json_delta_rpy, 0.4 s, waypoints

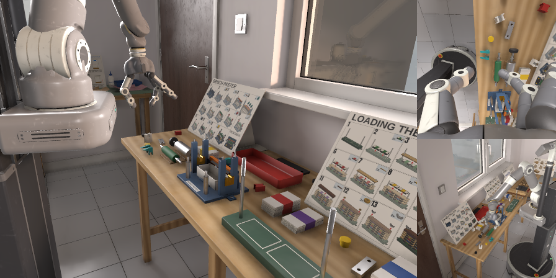R 240 476 217, 4 1 -100, 97 26 4, 53, tips 0 -40 176, 30 125 157, 0 37 178, -30 125 157. Base. Camera 236 -723 463, 21 92 -32, 98 -22 2

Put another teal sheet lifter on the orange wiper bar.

{"arm": {"position": {"x": 0.5, "y": 0.7, "z": -156.1}, "rotation": {"roll": 0.2, "pitch": 0.1, "yaw": 0.0}, "thumb": {"thumb_x": 0.0, "thumb_y": -0.2, "thumb_z": 0.0}, "index": {"index_x": 0.0, "index_y": 0.4, "index_z": 0.3}, "middle": {"middle_x": 0.0, "middle_y": -0.4, "middle_z": -0.1}, "ring": {"ring_x": 0.0, "ring_y": -0.2, "ring_z": 0.2}}}
